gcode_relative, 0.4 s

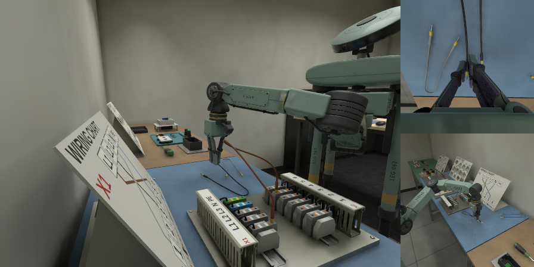R 629 -323 64, 4 -4 -100, 95 -30 5, 6. Base. Camera 1168 170 307, -67 -72 -19, -73 69 -2

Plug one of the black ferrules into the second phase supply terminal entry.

G91 G1 X1.1 Y1.8 Z68.7 A-4.0 B-9.2 C-18.1 S0.4
